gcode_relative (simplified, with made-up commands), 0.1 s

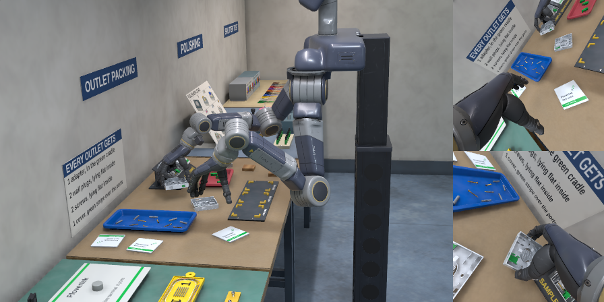R 593 -35 67, 0 0 -100, 91 42 0, 80, tips 15 -1 124, 24 94 125, 7 94 125, -10 43 56, -22 42 51. L 354 360 165, 0 0 -100, -87 50 0, 96, tips 15 12 123, 21 -106 124, 4 -106 125, -13 -107 122, -28 -104 102. Base. Camera -10 1887 756, 20 -94 -28, -98 -19 -4

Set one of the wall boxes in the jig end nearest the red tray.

T1 G91 G1 X-7.0 Y-2.6 Z0.0 A0.2 B0.1 C1.2 S65.6
